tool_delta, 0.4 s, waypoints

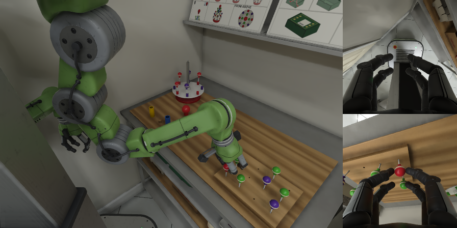R 171 533 417, 31 94 15, -43 0 90, 22, tips 18 -19 147, 18 20 147, -18 20 147, -18 -20 147. L -428 594 582, 0 100 0, 100 0 -5, 29, tips 18 23 147, 18 -22 146, -18 -22 146, -18 23 146. Base. Camera 619, -3 60 80, 100 6 0

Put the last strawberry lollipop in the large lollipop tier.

R500500500500500500482t500508498i500491497m500491498r500510498 L500500500500500500501t500501500i500500501m500500501r500500501 B500500500
